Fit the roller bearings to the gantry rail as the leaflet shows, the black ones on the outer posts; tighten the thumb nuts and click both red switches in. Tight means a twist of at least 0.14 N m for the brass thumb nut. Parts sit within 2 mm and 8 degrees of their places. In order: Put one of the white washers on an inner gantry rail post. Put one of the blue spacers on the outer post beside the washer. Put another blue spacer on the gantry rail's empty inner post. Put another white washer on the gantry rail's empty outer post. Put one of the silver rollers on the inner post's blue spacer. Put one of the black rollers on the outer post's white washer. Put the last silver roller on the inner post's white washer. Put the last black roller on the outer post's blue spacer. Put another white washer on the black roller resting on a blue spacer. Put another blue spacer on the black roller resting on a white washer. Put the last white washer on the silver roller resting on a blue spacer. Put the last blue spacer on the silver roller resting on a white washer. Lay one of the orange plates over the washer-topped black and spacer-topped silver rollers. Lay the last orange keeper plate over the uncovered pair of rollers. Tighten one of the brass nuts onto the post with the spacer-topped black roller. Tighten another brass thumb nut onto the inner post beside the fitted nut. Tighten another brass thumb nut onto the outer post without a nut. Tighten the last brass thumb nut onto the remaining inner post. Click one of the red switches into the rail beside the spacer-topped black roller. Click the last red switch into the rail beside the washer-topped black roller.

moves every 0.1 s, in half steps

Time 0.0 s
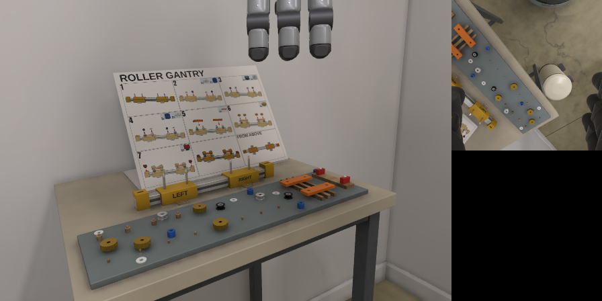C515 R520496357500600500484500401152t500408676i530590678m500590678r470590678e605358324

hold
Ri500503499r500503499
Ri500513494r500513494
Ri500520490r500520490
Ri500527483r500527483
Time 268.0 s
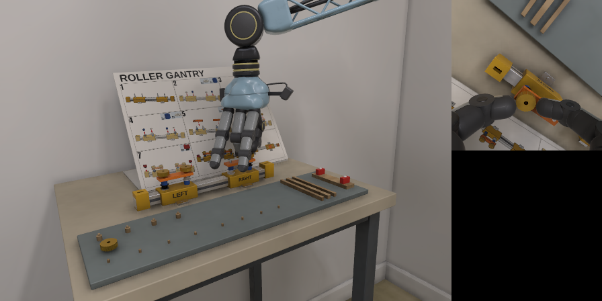C515 R510551435500600500467500406022t500475658i530616664m500521660r470619662e619455412

R501500499500418500500t500501500i500507494r500505496
R501500501500418500500i500504497r500503497e503518503
R500498500500418500500r500505496
R500500500500418500500r500505496e504514502
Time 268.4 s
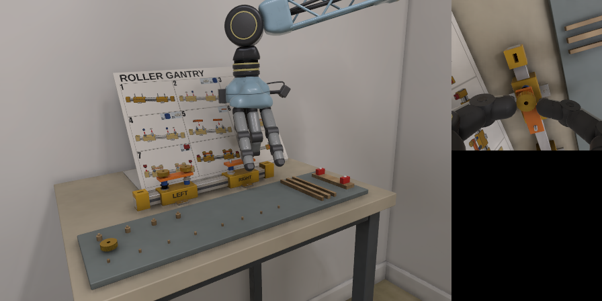C515 R510551435500600500519500402022t500476658i530624657m500521660r470619662e620458412

R500500500501418501500r500505496
R501500501500418500500r500504496e504512502
R501500501500416500500
R500502500499418501500r500503497e499510501
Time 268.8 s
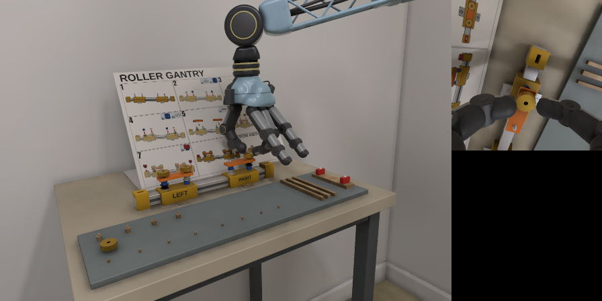C515 R511551435500600500577500437022t500476658i530624657m500521660r470622660e620460412

R500500500499440501500
R500498500501472501500
hold
R499500499500500500500
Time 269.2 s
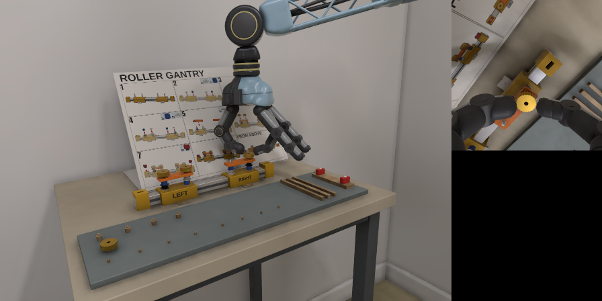C515 R510551435500600500592500461022t500476658i530624657m500521660r470622659e621461413

R500500500
Rm500499500r500502498
R501498499500502500500t500504500m500496500
R500500500500504500500t500505500m500495500
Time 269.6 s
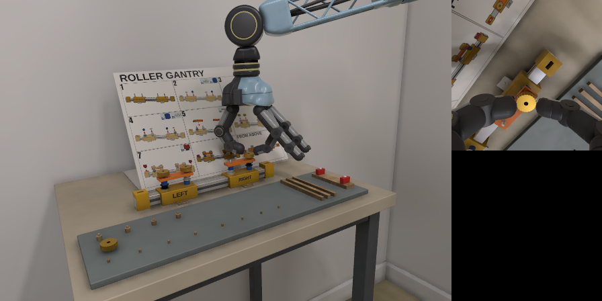C515 R510551435500600500592500460020t500477658i530624657m500520660r470622660e621461413

R500500500500508500500t500505500m500495500
R500500500500512500500t500500499m500499499
R501502499500520500500t500506496i500498502m500487493r500501499e501506501
R501502499500530500500t500513492i500495505m500478486r500497502
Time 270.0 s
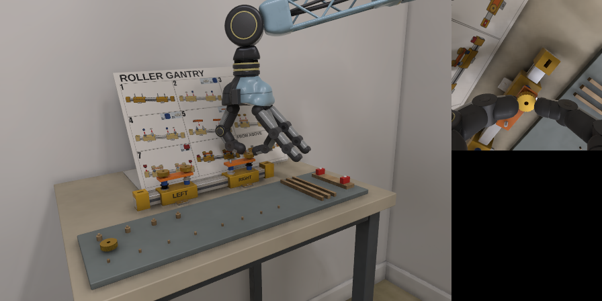C515 R510551435500600500588500452017t500478658i530624658m500519661r470621660e621461413

R499500499500550500500t500518489i500492507m500472481r500494505e490470495
R499500499501574499500i500492506r500493505e475424485
R500500497501588499500t500518489i500492506m500471481r500495504e463396475
R499500499499594499500i500492506r500496503e452386463
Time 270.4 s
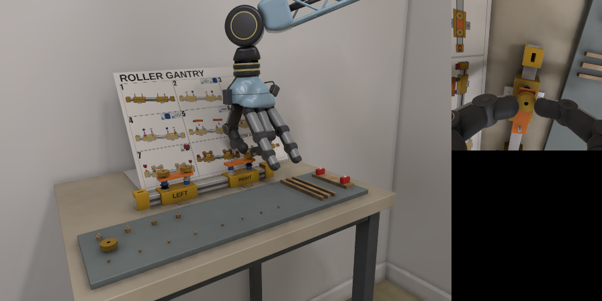C515 R510551435500600500555500416017t500479658i530614666m500519660r470610669e617448410

R499500499499596499500i500492505e439388453
R499500499500596497500i500493505e432394443
R499500499501594499500e424406437
R497498500501594499500i500496502r500499500e431428441
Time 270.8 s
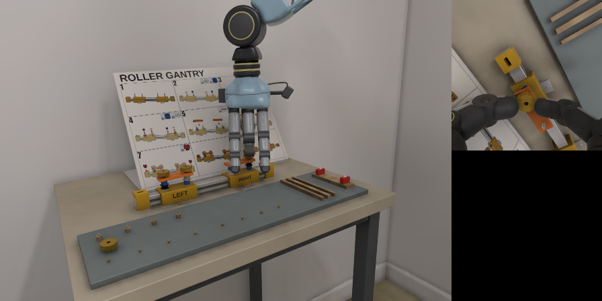C515 R510552434500600500487500401017t500479658i530607671m500519660r470609670e603426399

R497498500501594499500i500501499
R499498501501594499500i500501499r500499500
R497498503500594500500i500498501r500495503
R497498503500594500500r500493504
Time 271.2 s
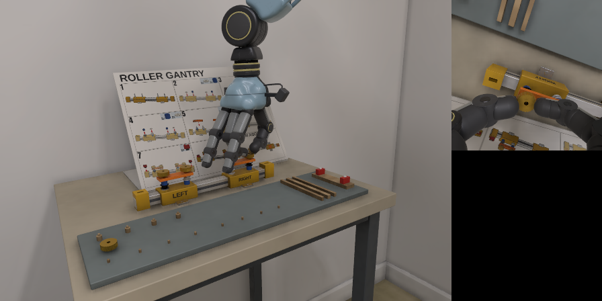C515 R510552434500600500426500433016t500479658i530605672m500518661r470606671e595418391

R497498503500594500500
R497498503501596499500i500497502r500496502
R498498504501582499500
R498498504500546500500i500498501r500497501
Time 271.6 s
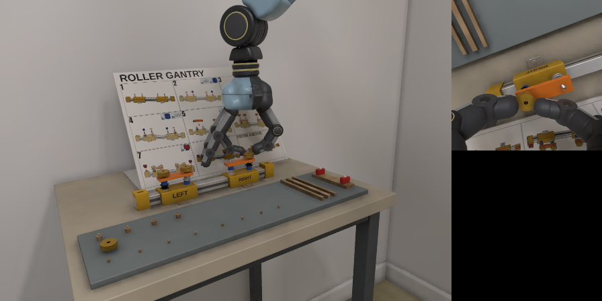C515 R510552434500600501400500493016t500478659i530602674m500518661r470600674e588414385

Ri500500499
Rt500519488i500501499r500497501
Ri500498500r500497501
Rt500512494i500498501m500481490r500499501
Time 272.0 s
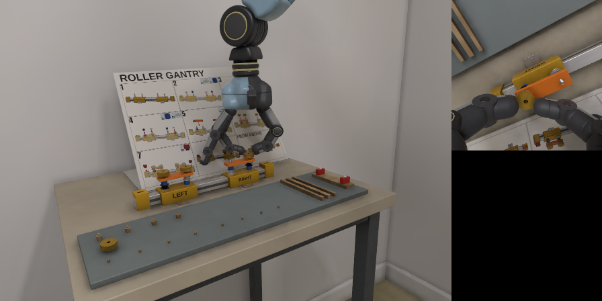C515 R510551435500600500400500499016t500478659i530600674m500518661r470596676e588414385

R500500500500498500500t500502499i500500501m500496499r500501500
R500500500500494500500t500499500i500501500m500501500r500502499
R501502499500490500500
R500502497500474500500t500499500m500502500
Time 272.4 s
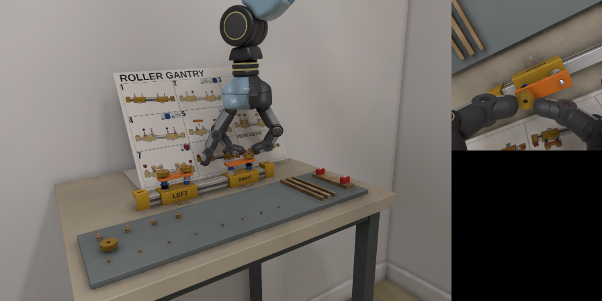C515 R510552435500600500400500495017t500478659i530600675m500518661r470597675e588414385

R500500497500442500500t500498500m500502500
R500498497500416500500t500497500i500509495m500503500r500509495e530516526
R501498499500406500500t500498499i500515491r500516490
R501500499500406500500i500514490r500519488
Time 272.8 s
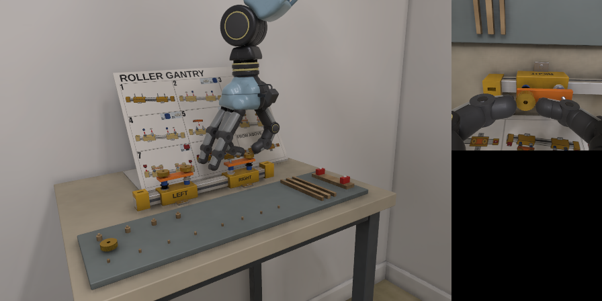C515 R510551434500600500417500444022t500476659i530608670m500521661r470605671e593417390

R501500499499406501500t500500499i500510492m500501499r500517489
R501500501499406501500i500506495
R501500504500406500500r500506495
R501500501500408500500r500504497e526526525
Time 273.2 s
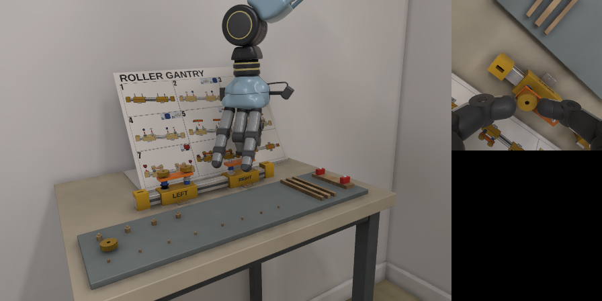C515 R510551435500600500472500404023t500476658i530615665m500522660r470622659e599421395

R499500499500432500500i500506495
R501500501500468500500
Ri500505496
Ri500505496
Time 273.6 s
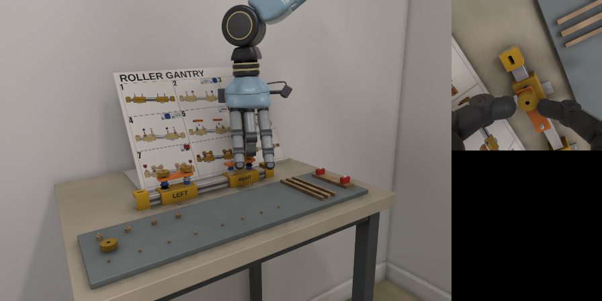C515 R510551435500600500504500400023t500476658i530618663m500522660r470625657e601424397

Ri500506494
R500500500500502500500t500504500m500496500
R500500500500504500500t500505500m500495500
R501500499500508500500m500495500
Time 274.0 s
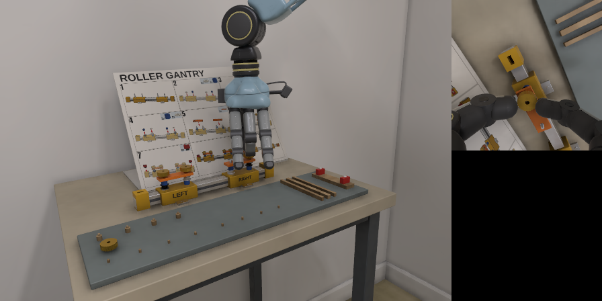C515 R510551435500600500502500400018t500478658i530620662m500520660r470625657e601424397

R501500499500512500500t500504500m500501500
R500500500500520500500t500502498i500505496m500494497r500499501
R499500499500530500500t500508495i500502498m500483491r500496503
R499500496500552500500t500514491i500498502m500474484r500493506
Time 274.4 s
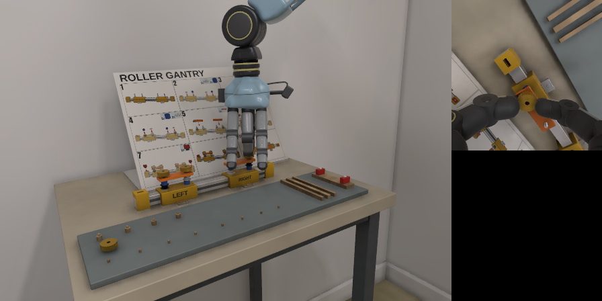C515 R510551434500600500487500401017t500479658i530620661m500519660r470623659e600423396

R499500496500574500500t500516490i500493505m500472482r500493506
R499500496500588500500t500518489i500493505m500471482r500492506e478480479
R497500497500592500500i500493505r500492506
R499500499500594500500t500519488i500492505r500492506
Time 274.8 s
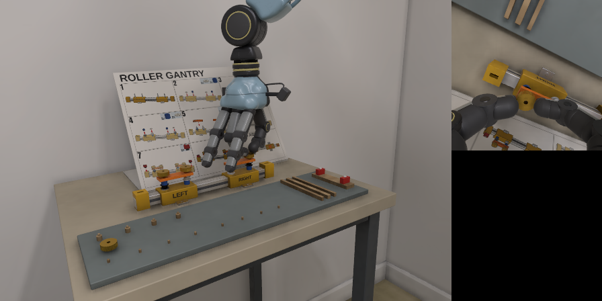C515 R510551434500600500434500425016t500478659i530612667m500518660r470613666e595419392

R499500499501598499500i500492505r500492505
R499500499500580500500
R499500499500544500500i500494503r500497502
Ri500495503r500495503
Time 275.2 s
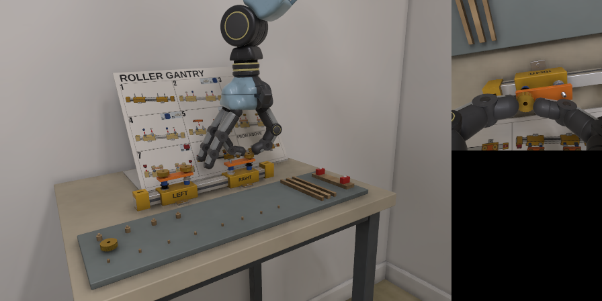C515 R510552434500600500405500469016t500478659i530603672m500518660r470606671e590415387

Rt500519487i500495502
Ri500496502m500473483r500498501
Rt500511494i500499500m500484492r500501499
Rt500501499i500503499m500498499r500503499
Rt500499500m500501500
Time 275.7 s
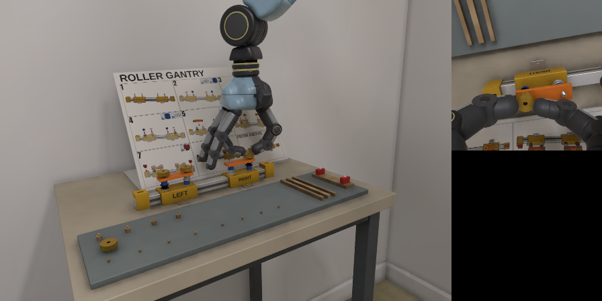C515 R510551434500600500405500469016t500478659i530599674m500518660r470604673e590415387

hold
Rt500499500m500502500
Rt500498500m500502500
Rt500496500m500503500
Rt500497500i500505497m500503500r500504497
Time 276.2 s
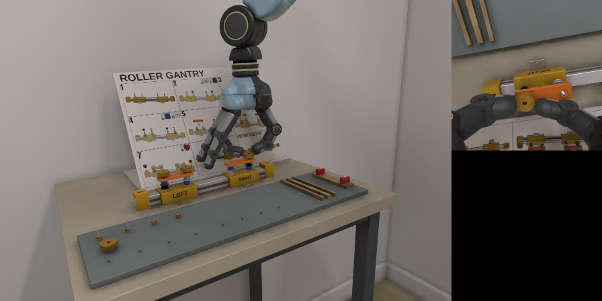C515 R509552434500600500405500470020t500476659i530602674m500519660r470605672e590415387

Rt500499499i500513492m500502500r500507495
Rt500501499i500517488r500509494
R497492494i500515489r500511492e504496502
R488474484i500509492r500510492e502488496
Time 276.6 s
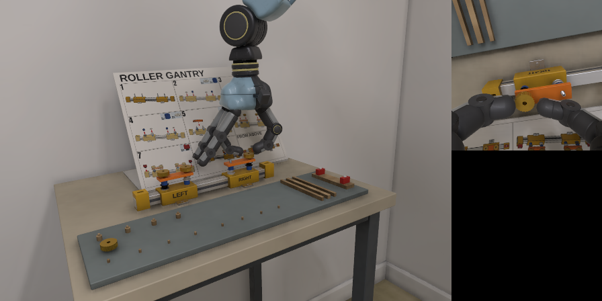C515 R509551433500600500405500470023t500475658i530616664m500522660r470615665e590415387

R473468465t500501500i500509492r500509492
R452484438i500505496r500509492
R439504417i500505496
R433510412i500504496r500505496
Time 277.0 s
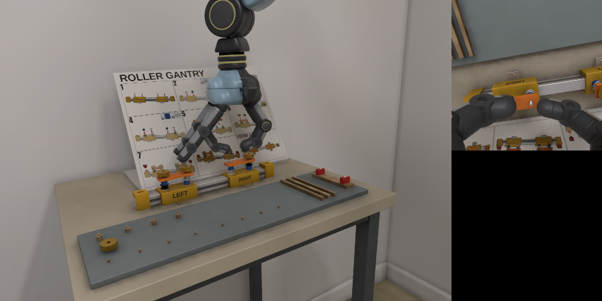C515 R500548422500600500405500470023t500476658i530623659m500522660r470621660e585412382

R435508413i500502498r500505496
R436508414i500503497r500502498
R435510416
R435510416r500501499e453514467
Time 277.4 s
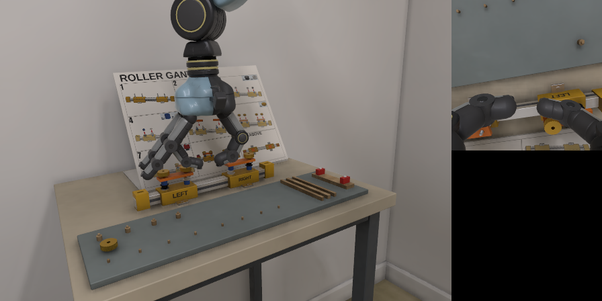C515 R487550404500600500405500470023t500476658i530622659m500522660r470623659e574413373

R435508413r500503497
R436510415
R435510413
R435510413
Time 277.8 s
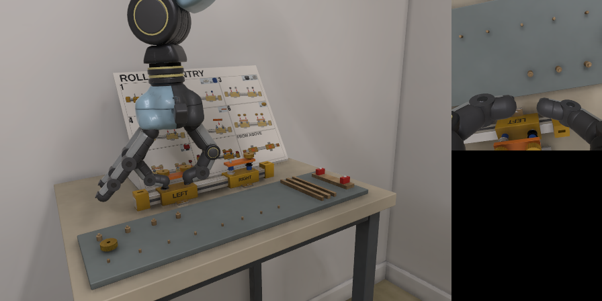C515 R473552386500600500405500470023t500476658i530622659m500522660r470622659e564416365

R436508415
R436508415
R438510416
R442512423
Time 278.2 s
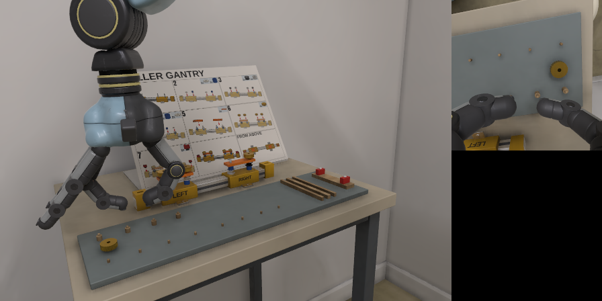C515 R459554368500600500405500470023t500476658i530622659m500522660r470622659e553421355

R452516438e466532472
R470522462e478528485
R488522484
hold
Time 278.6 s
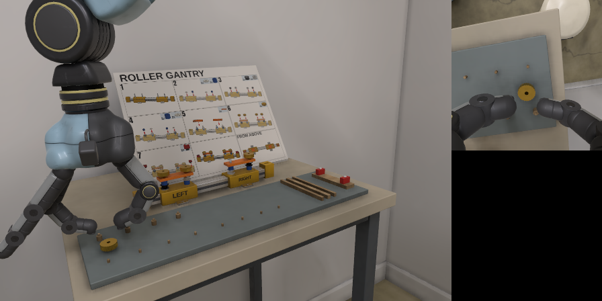C515 R452558359500600500405500470023t500476658i530623659m500522660r470622659e547426350

hold
R500498500
hold
R500506500
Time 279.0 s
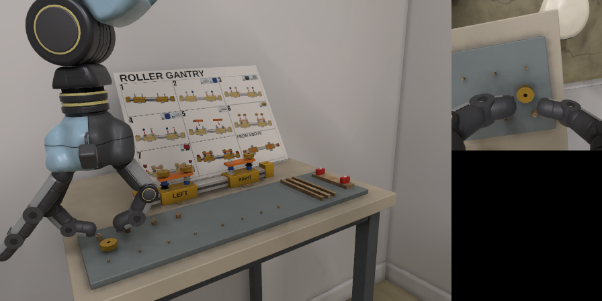C515 R452558359500600500405500470023t500476658i530623659m500522660r470622659e547426350

R500516500
R500524500
R500524500
R500518500
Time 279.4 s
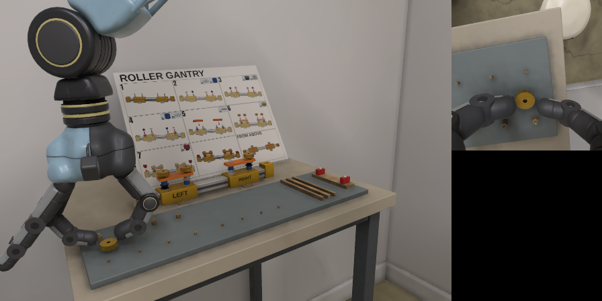C515 R452562359500600500405500470023t500476658i530623659m500522660r470622659e546429350

hold
hold
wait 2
Rt500501500i500502498m500498500r500502498
Rt500505500m500495500
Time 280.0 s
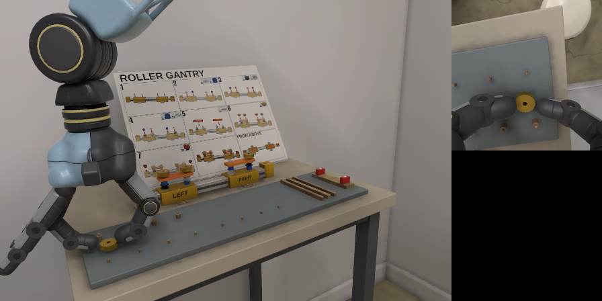C515 R452563359500600500405500470023t500476658i530622659m500522660r470622659e546430350

Rm500495500
Rt500501500m500495500r500503497
Rt500500499m500498499
Rt500502498i500501499m500495497r500501499
R503498500i500498502r500498501
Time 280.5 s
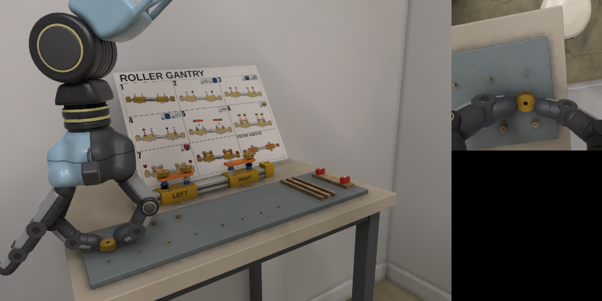C515 R452563359500600500405500470017t500478658i530621660m500518660r470621661e546429350

R503478503500508500500t500504498i500497503m500495497r500497502
R504454507500518500500i500496503r500498502
R515436522500538500500i500496503m500494497r500499500
R528436542499558499500t500505498i500496503m500493497r500499500
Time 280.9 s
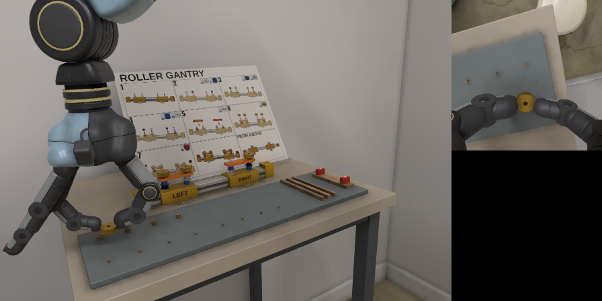C515 R453555361499600500401500484017t500478658i530614666m500518660r470613667e549423349

R541452561499568499500i500498502r500498501
R547470571499570499500t500506497i500498501m500492496r500499500
R550482574501570499500i500498501r500501499e528470518
R550484577501570499500i500497502e528474518
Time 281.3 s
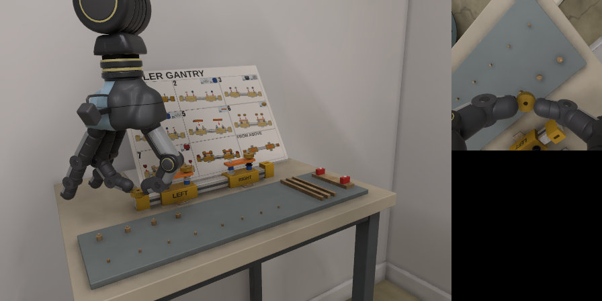C515 R462548375500600500406500535017t500478658i530610669m500518660r470604673e555414352

R551488575499568499500i500494504r500504497
R551488575499568499500
R551488575501568499500
R551488575501568499500
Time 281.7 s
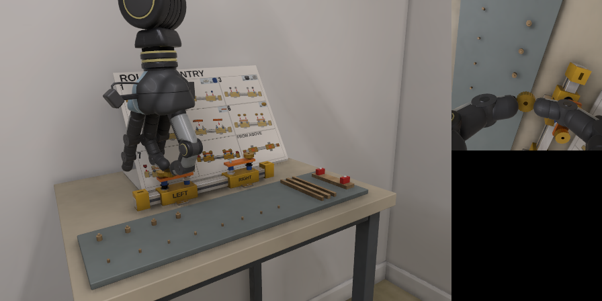C515 R472545389500600499430501572017t500478658i530605672m500518660r470602674e560410355

R551488575500570500500
R551486578500570500500
R550488577501568499500
R550488574501568499500
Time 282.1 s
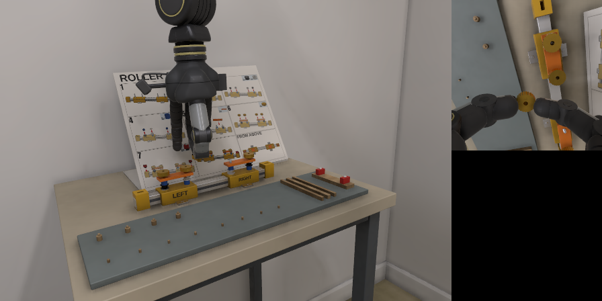C515 R485543407500600499481501598017t500478658i530604673m500518660r470602674e563407357

R550488574501568499500
R553488577503568500500
R550500574503568500500e514504520
R546514567500564500500e509514524
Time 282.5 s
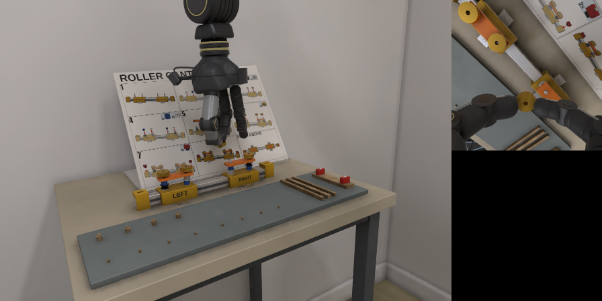C515 R495541422500600500532500595017t500478658i530604673m500518660r470602674e566407360

R533526546500544500500
R515530522500520500500
R503520506
hold
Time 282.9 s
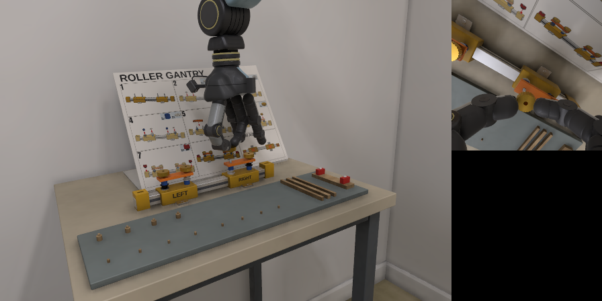C515 R499546429500600499551501586017t500478658i530604673m500518660r470602674e566410363

hold
hold
R499506496
R497514494
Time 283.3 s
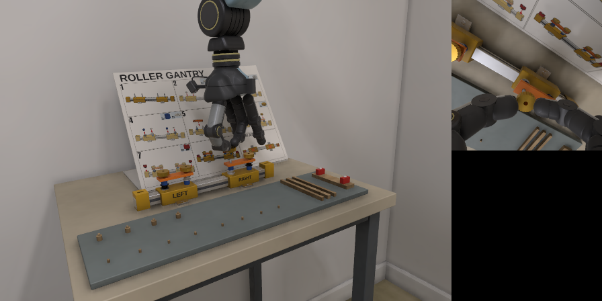C515 R499546429500600500550500586017t500478658i530604673m500518660r470602674e565411363

R497516494500502500500
R499514499
R500512500
R500510500
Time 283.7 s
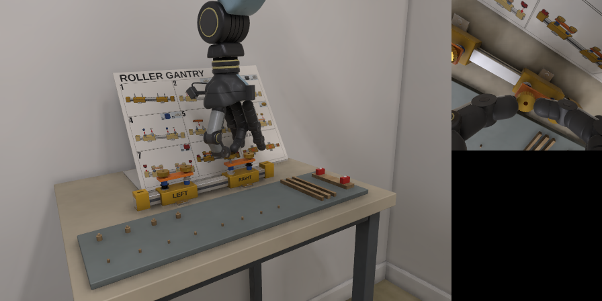C515 R499550428500600500551500586017t500478658i530604673m500518660r470602674e564413363

R499508499
R500504500
hold
R500502500
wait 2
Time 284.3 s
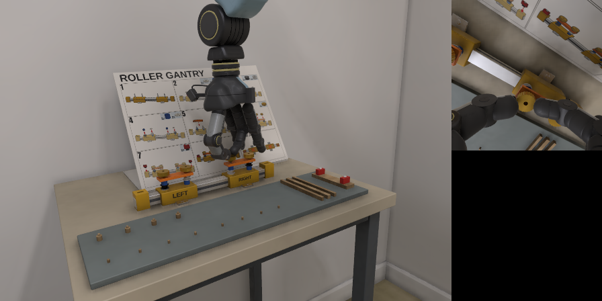C515 R499551428500600500551500586016t500478658i530604673m500518660r470602674e564413363

R500500500500516500500
R500500500500536500500
R500500500500564500500
R501500499500588500500
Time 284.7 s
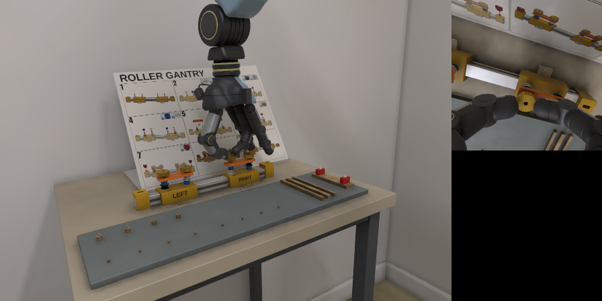C515 R499551428500600499577501564016t500478658i530604673m500518660r470602674e562413361

R501500499501600499500
R501498499501600499500e474506469
R501498499501598499500
R501498499500596500500
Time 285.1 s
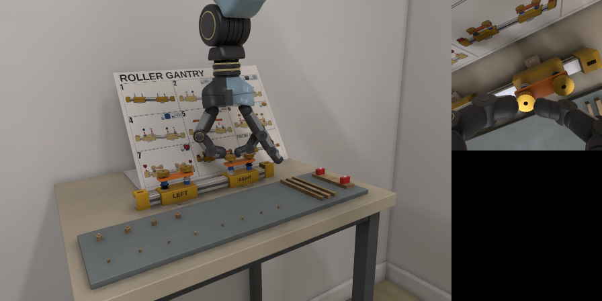C515 R499551428500600499600500495016t500478658i530604673m500518660r470602674e556414354

R501498499501596501500
R501498499503596500500
R500498500501584499500
R500498500500558500500
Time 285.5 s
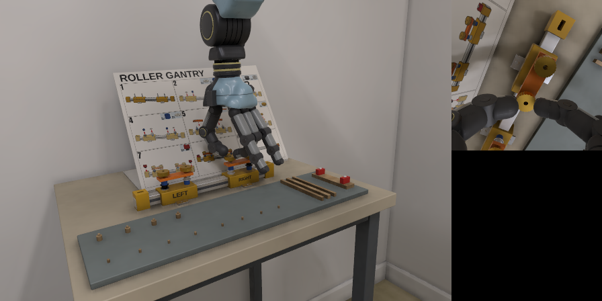C515 R499551428500600500580500440016t500478658i530604673m500518660r470602674e551417348

R500498500500540500500
R500498500500532500500
R500498500500532500500
R500498500500532500500e474518469
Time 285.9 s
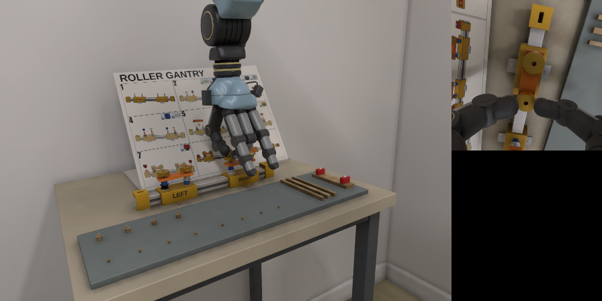C515 R499551428499600500558500419016t500478658i530604673m500518660r470602674e549418345

R500498500501530499500e455536446
R499496499501518499500e463532458
hold
hold
